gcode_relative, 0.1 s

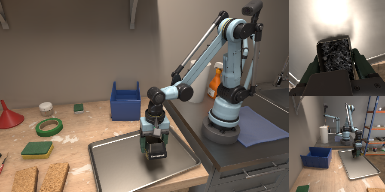R 195 277 68, -3 4 -100, -74 -68 0, 71. Camera -12 715 545, 44 -76 -48, -86 -51 3

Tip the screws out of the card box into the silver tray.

G91 G1 X0.0 Y0.0 Z0.0 A0.0 B0.0 C0.0 S68.7
